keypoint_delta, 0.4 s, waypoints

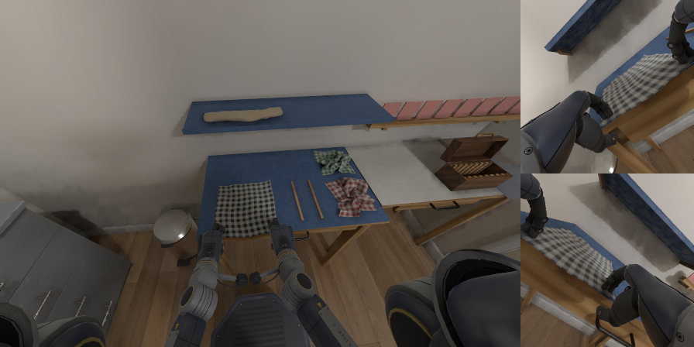R 51 640 260, -6 88 46, -12 -47 88, 33, tips 15 24 124, 24 70 125, 6 74 125, -10 40 66, -22 40 59. L -146 640 241, -4 88 47, 5 47 -88, 31, tips 15 -25 124, 24 -71 125, 7 -72 125, -10 -40 66, -22 -39 59. Base. Head -6 49. Camera 1443, 0 75 66, 100 0 0

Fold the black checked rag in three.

R500499506498498503500505492t500501500i499497500m500496500r500500501l500500500 L499499505501496508503508488t500494499i499505500m500506499r500500499l501500500 B500500500 E495500
